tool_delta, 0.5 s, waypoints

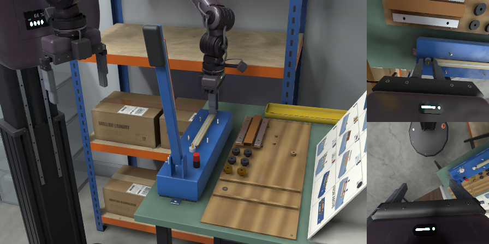R -232 352 843, 0 100 0, 72 0 69, 110. L 77 593 1232, 0 100 0, -31 0 -95, 24. Base. Camera 676, -1 46 89, 100 3 0

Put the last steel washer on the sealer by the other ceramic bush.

R501500500500500500500 L509525477 B500500500
